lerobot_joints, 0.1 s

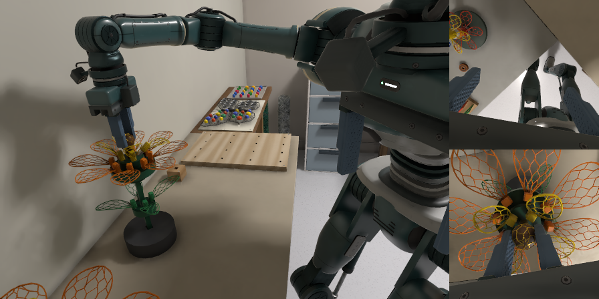R joints 103 30 -95 69 99 -95 -113, 569 -198 274, 1 -2 -100, -47 -88 1, 28. L joints -10 133 32 127 134 -77 48, 312 236 345, 0 0 -100, -1 -100 0, 110. Torso joints 435. Base. Camera 512 404 518, -23 -86 -46, -95 30 -9
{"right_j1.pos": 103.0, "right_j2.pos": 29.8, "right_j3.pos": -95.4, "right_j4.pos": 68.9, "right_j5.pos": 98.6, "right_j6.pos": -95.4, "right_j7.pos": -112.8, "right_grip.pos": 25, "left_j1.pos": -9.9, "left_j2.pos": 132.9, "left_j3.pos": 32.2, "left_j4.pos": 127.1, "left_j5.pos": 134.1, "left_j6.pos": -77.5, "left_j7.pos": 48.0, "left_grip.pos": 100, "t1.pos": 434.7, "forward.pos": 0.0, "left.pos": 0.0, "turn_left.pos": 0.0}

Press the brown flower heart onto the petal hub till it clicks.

{"right_j1.pos": 102.4, "right_j2.pos": 29.9, "right_j3.pos": -95.5, "right_j4.pos": 69.0, "right_j5.pos": 98.3, "right_j6.pos": -94.9, "right_j7.pos": -112.8, "right_grip.pos": 17, "left_j1.pos": -10.1, "left_j2.pos": 133.0, "left_j3.pos": 32.2, "left_j4.pos": 127.0, "left_j5.pos": 134.1, "left_j6.pos": -77.4, "left_j7.pos": 48.0, "left_grip.pos": 100, "t1.pos": 434.6, "forward.pos": -0.3, "left.pos": -0.1, "turn_left.pos": 0.0}
